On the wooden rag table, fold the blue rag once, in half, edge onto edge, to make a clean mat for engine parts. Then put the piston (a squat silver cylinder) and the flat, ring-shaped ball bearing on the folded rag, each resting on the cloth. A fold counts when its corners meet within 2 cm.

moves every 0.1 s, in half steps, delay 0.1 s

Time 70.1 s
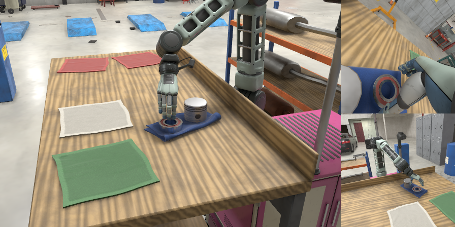C526 R499611495500600500497500400080t513490603i518589604m504589605r489590602l477586587e578532581

R504424568e534502556
R504440580
R505448582
R504458572
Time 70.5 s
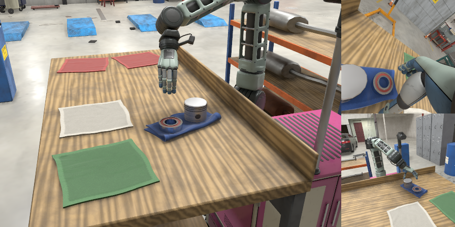C526 R499597507500600499497499400080t513490603i518589604m504590605r489590602l477586587e583532591

R504468554
R502482530
R502492512
hold
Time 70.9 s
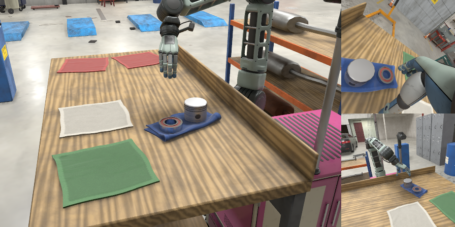C526 R500590520500600499497499400080t513490603i518589604m504590605r489590602l477586587e588533597

hold
hold
hold
hold
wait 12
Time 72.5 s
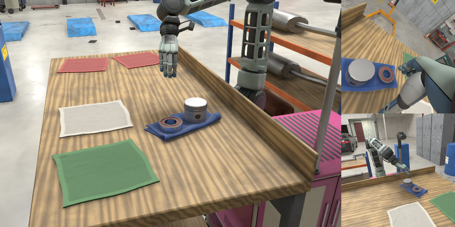C526 R500590520500600500497500400080t513490603i518589604m504590605r489590602l477587586e588533597

hold
hold
hold
hold
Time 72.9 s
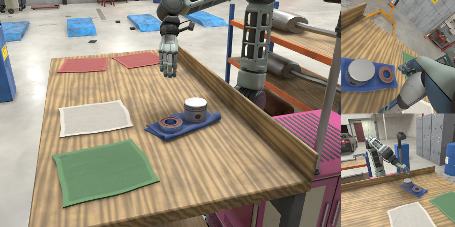C526 R500590520500600500497500400080t513490603i518589604m504590605r489590602l477587586e588533597

done
